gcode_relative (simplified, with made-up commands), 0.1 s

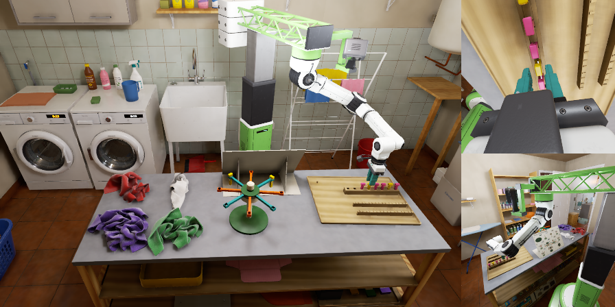R 727 221 90, 0 0 -100, 89 -46 0, 26. Base. Camera 1481 -978 1074, -74 37 -56, 44 90 0

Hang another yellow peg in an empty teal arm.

G91 G1 X-0.1 Y-0.2 Z-3.7 A0.3 B0.4 C0.0 S0.0
